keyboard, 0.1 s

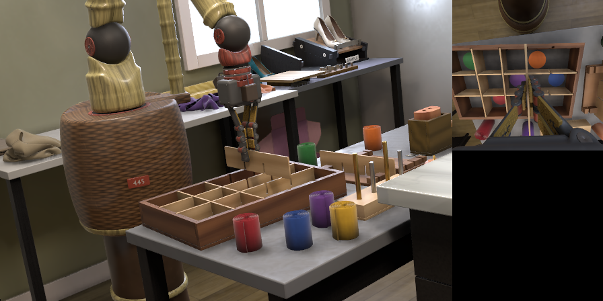R -2 377 1568, -1 100 0, 81 1 59, 3. Camera 498, -3 23 97, 99 14 0

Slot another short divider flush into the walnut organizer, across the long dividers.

> f4 x2
